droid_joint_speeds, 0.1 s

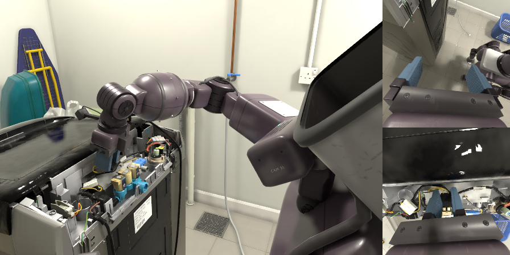R joints 144 62 -76 101 88 -92 64, 787 -77 80, 27 1 -96, 11 -99 2, 22. L joints -30 82 87 144 133 -49 134, 501 276 64, 23 -74 -63, -97 -25 -6, 94. Torso joints 17. Camera 321 457 448, 37 -85 -37, -92 -40 1

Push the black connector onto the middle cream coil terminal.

[-0.12, 0.01, 0.11, -0.13, 0.27, 0.08, 0.11, 1.00, 0.00, 0.00, -0.01, -0.01, 0.00, 0.00, -0.01, 0.00, -0.001]
